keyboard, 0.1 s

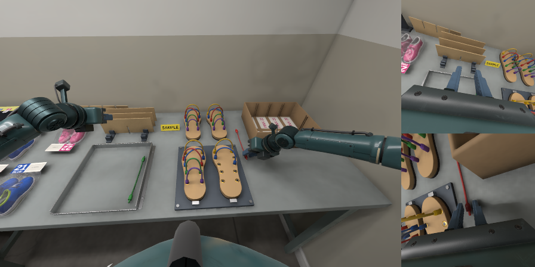R 209 517 458, -35 84 41, 93 38 2, 22. L -344 321 455, 2 60 80, 100 -5 2, 31. Base. Camera 539, 0 66 75, 100 0 0

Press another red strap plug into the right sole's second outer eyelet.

R> f1 x22
